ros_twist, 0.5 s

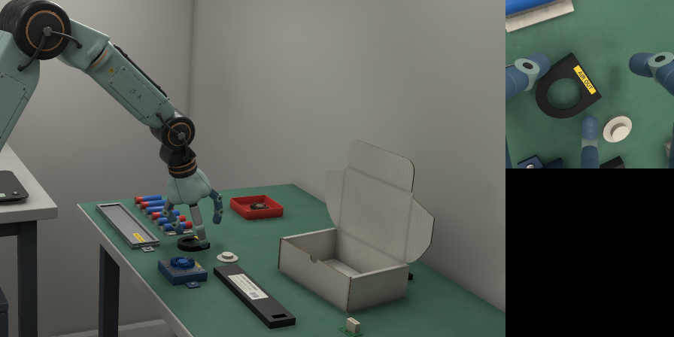R 510 -87 35, 35 -2 -94, 39 -91 16, 78, tips 0 -47 147, 41 23 146, -41 24 146. Base. Camera -679 -1294 683, 71 64 -29, 68 -73 7

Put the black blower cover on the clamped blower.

twist: {linear: {x: 0.000, y: 0.000, z: -0.022}, angular: {x: 0.00, y: 0.00, z: 0.00}}
gripper: {position: 0.072}
thumb: {thumb_x: 0.000, thumb_y: 0.008, thumb_z: 0.000}
index: {index_x: -0.005, index_y: -0.003, index_z: 0.000}
middle: {middle_x: 0.005, middle_y: -0.005, middle_z: -0.001}
cmd_vel: {linear: {x: 0.000, y: 0.000}, angular: {z: 0.000}}
